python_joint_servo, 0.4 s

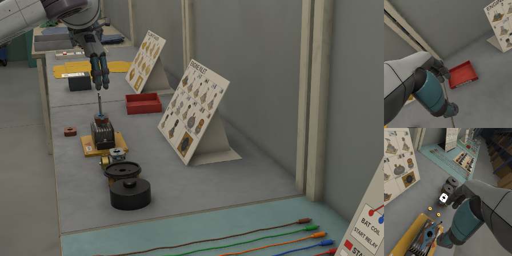R joints 148 29 -107 118 -78 113 -11, 592 -102 242, 1 -1 -100, 7 -100 1, 84, tips 21 6 153, 34 110 155, 9 111 154. L joints 93 73 -33 127 74 -94 44, 608 361 313, 0 0 -100, -100 0 0, 70, tips 21 -13 153, 34 -103 155, 9 -103 154. Torso joints 384. Base. Camera 382 -1827 628, 28 91 -31, 95 -31 -3
right.servo_j([2.582, 0.504, -1.868, 2.060, -1.362, 1.979, -0.195])
right.gripper.move(0.084)
right.move_thumb(0.021, 0.006, 0.153)
right.move_index(0.034, 0.110, 0.155)
right.move_middle(0.009, 0.111, 0.154)
left.servo_j([1.619, 1.282, -0.570, 2.217, 1.289, -1.640, 0.775])
left.gripper.move(0.070)
left.move_thumb(0.021, -0.013, 0.153)
left.move_index(0.034, -0.103, 0.155)
left.move_middle(0.009, -0.103, 0.154)
torso.move(0.384)
base.move(0.000, 0.000, 0.000)

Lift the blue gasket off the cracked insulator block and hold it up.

right.servo_j([2.649, 0.416, -1.987, 2.007, -1.263, 1.871, -0.122])
right.move_thumb(0.021, 0.006, 0.154)
left.servo_j([1.619, 1.284, -0.568, 2.217, 1.291, -1.636, 0.775])
left.move_thumb(0.022, -0.012, 0.153)
torso.move(0.383)
